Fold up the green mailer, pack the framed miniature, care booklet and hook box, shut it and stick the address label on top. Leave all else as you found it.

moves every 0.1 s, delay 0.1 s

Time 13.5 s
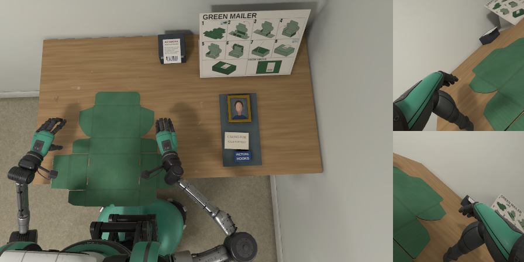C580 R467764292490591541477458588096t515487623i521606624m504606625r487607622l472604602e539729191 L362766292511591541477543413096t515513623i521394624m504394625r487393622l472396602e327776184

B463501500
B452501500
B444501500
B442501500
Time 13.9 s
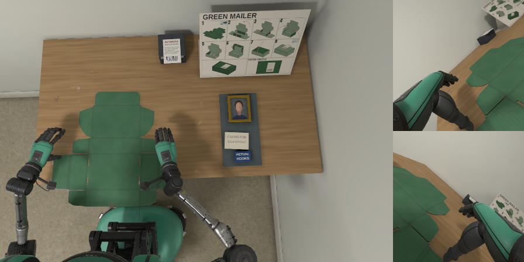C580 R467764279489591541477458588096t515487623i521606624m504606625r487607622l472604602e538729177 L361766279511591541477542412096t515513623i521394624m504394625r487393622l472396602e327776170

B446501501
B455501501
B467501500
B482501499
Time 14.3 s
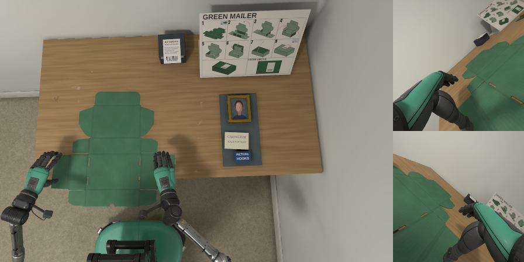C580 R466763256489590542477457587096t515487623i521606624m504606625r487607622l472604602e538729155 L361766256511590541477543413096t515513623i521394624m504394625r487393622l472396602e326776148

hold
hold
hold
hold
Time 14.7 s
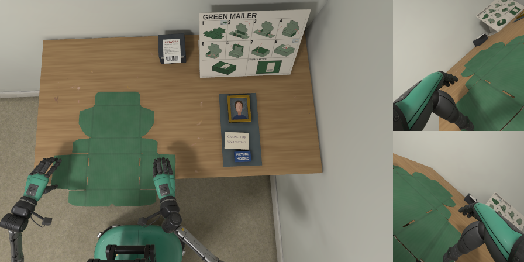C580 R466764252490591541477458588096t515487623i521606624m504606625r487607622l472604602e538729150 L361766252511591541477542412096t515513623i521394624m504394625r487393622l472396602e326777143

hold
hold
hold
hold
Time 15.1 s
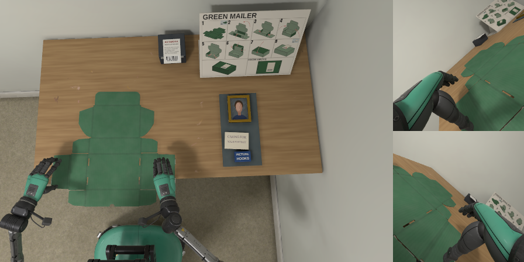C580 R466764252490590541477457587096t515487623i521606624m504606625r487607622l472604602e538729150 L361766252511590541477543413096t515513623i521394624m504394625r487393622l472396602e326776143

hold
hold
R504497510492508508500t500504501i500497501m500496500r500496500l500497502 L518499492502511507500
R507494520484516516500t500510502i500491501m500490500r500491500l500493504 L537500484503523514500
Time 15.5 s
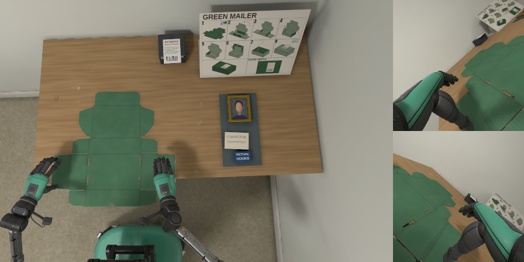C580 R466764252490591541477458588096t515487623i521606624m504606625r487607622l472604602e538729150 L361766252511591541477543413096t515513623i521394624m504394625r487393622l472396602e326776143

R508492524481519519500t500514501i500489501m500488500r500488500l500491505 L545500480504528518500
R508493523481519519500t499514500i500488500m500488500r500488500l501491504 L545500480504529518500
R508494522481519519500t499511500i500489500m500488500r500488500l501490504 L545500479504529517500
R509494522481519519500t500511500i500489500m500488500r500488500l501491502 L545500479503529517500e494490524
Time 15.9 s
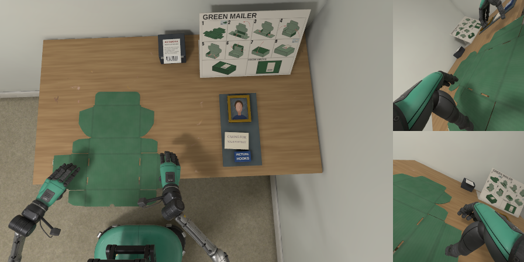C580 R469762260474594522508479598078t515501624i521594625m504594625r488595622l472595607e533735159 L377766245505590543439537430096t515513623i521394624m504394625r487393622l472396602e319772147

R509493523481520519500t500507500i500490500m500490500r500490500l500492501 L546500479504529517500e501492528
R509494523481520518500t500505500i500496500m500495500r500495500 L546500479504529517500
R509495522481519518500m500499500r500497500l499497500 L543501480503528516500
R509495522481519519500t501511499i500495499m500497499l500498500 L539503481503526515500
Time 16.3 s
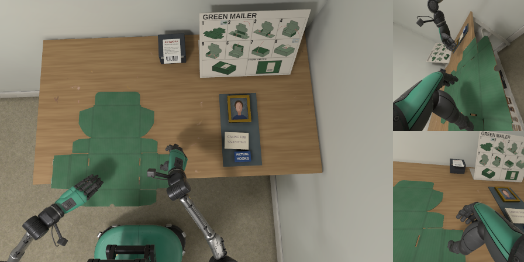C580 R472759269452587506537514592056t515511624i521582625m504582625r488582622l473585609e525739171 L396766236501588547409520464096t515513623i521394624m504394625r487393622l472396602e318768158

R509495521481519519500t500499500i500499500m500499500 L531511485502520511500
R509496521481519518500t500507500i500495500m500497500 L521519490501513507500
R508496521482520518500t500496500i500501500m500500501 L510525495501507503500
R508495520482520518500 L503527498
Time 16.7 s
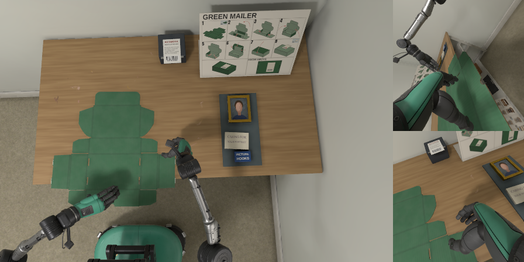C580 R475757278430571500551550570050t515515624i521580625m504580625r488581622l473583609e517739182 L408771230500587550400504492096t515513623i521394624m504394625r487393622l472396602e322767166

R507496519482518518500i500502500m500501500 L500523499500500500500
R505498518483517518500 L500517500
R501503515485514517500 L500512500
R497507511488510515500 L500509500
